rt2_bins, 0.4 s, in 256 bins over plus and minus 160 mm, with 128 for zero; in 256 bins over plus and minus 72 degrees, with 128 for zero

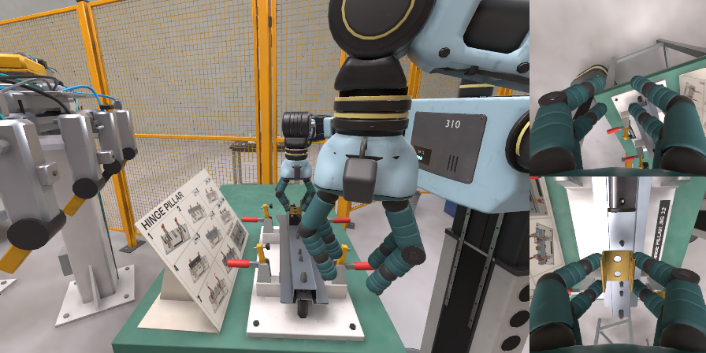R 443 -95 211, 0 0 -100, -99 17 0, 29, tips 18 -22 130, 19 23 131, -19 22 131, -19 -23 130. L 484 322 327, 0 -1 -100, 86 -52 0, 26, tips 19 22 131, 19 -21 131, -19 -21 131, -19 21 131. Base. Camera 597 525 487, -11 -95 -29, -99 12 -2

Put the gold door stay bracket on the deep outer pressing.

0 125 130 100 128 128 128 224 128 128 128 128 128 128 128 128 128 128 128 128 128 128 128 128 128 128 194 128 128 128 128 128 128 128 128 128 128 128 128 128 128 128
